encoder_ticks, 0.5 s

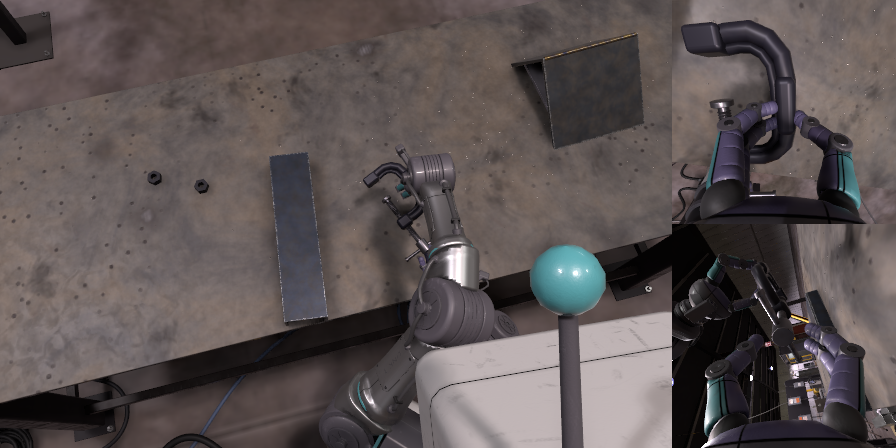R joints 59 0 107 99 9 30 58, 328 210 106, 41 91 -1, -18 7 -98, 34, tips 0 -23 96, 8 22 97, -8 22 97. L joints 140 -14 -39 82 36 -54 113, 421 294 132, 29 19 -94, 84 -51 16, 10, tips 0 12 95, 8 -10 95, -8 -7 96. Torso joints 193. Camera -14 187 1051, 30 19 -93, 51 -86 -1
2717,2045,3270,3169,2148,2393,2713,34,0,-23,96,8,22,97,-8,22,97,3644,1889,1603,2983,2459,1434,3332,10,0,12,95,8,-10,95,-8,-7,96,193

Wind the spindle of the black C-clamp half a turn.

2686,2158,3278,3342,2146,2449,2721,34,0,-23,96,8,22,97,-8,22,97,3645,1887,1601,2981,2457,1429,3333,0,0,-16,76,8,14,78,-8,23,67,193
